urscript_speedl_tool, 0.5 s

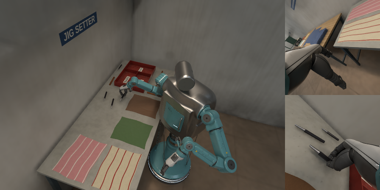R -114 1245 1405, 0 100 0, -94 0 34, 8, tips 15 34 124, 20 57 126, 4 58 125. L 242 1129 590, 0 100 0, 79 0 61, 96, tips 15 12 123, 21 -106 124, 4 -106 125. Base. Camera 1292, 4 66 75, 100 -6 0

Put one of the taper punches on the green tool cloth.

speedl(in_tool([0.150, -0.041, -0.027, 0.01, 0.00, -0.03]), a=5) # right
rq_move(255) # right
set_thumb([0.000, 0.000, 0.000]) # right
set_index([0.000, 0.000, 0.000]) # right
set_middle([0.000, 0.000, 0.000]) # right
speedl(in_tool([0.000, 0.000, 0.000, 0.00, 0.00, 0.00]), a=5) # left
rq_move(0) # left
set_thumb([0.000, 0.000, 0.000]) # left
set_index([0.000, 0.000, 0.000]) # left
set_middle([0.000, 0.000, 0.000]) # left
set_base([0.000, 0.000, 0.000])
